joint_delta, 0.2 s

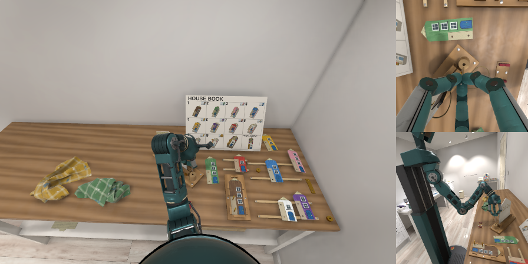R joints -17 23 116 -37 -102 -156, 504 39 149, 7 -15 -99, -87 48 -13, 0, tips 0 -9 153, 7 4 152, -6 4 151. Torso joints 680. Base. Camera 110 2 755, 69 2 -72, 2 -100 0

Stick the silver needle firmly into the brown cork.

R507492495508512506500t500505498i492495496m508496495 B500500500
